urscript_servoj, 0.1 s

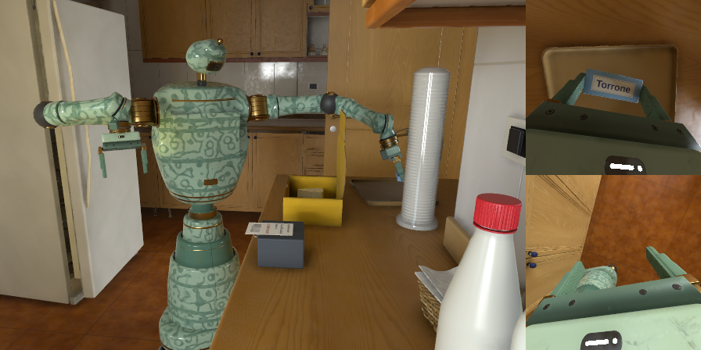R joints 109 86 -91 138 -128 101 -159, 384 -338 151, 34 1 -94, 1 -100 -1, 110. L joints 115 71 -122 69 102 -72 -105, 522 649 73, 25 32 -91, 80 -61 1, 93. Torso joints 322. Base. Camera 1652 -420 451, -89 38 -25, 40 92 0
servoj([1.9108, 1.5009, -1.5955, 2.4151, -2.2354, 1.7605, -2.7695]) # right
rq_move(0) # right
servoj([1.9999, 1.2401, -2.1368, 1.1967, 1.7778, -1.2620, -1.8394]) # left
rq_move(40) # left
set_torso([0.322])
set_base([0.000, 0.000, 0.0000])

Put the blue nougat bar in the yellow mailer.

servoj([1.9109, 1.5019, -1.5954, 2.4150, -2.2352, 1.7605, -2.7705]) # right
servoj([2.1198, 1.4166, -2.1097, 1.4596, 1.7750, -1.4658, -1.7163]) # left
rq_move(46) # left
set_base([0.000, 0.000, -0.0003])
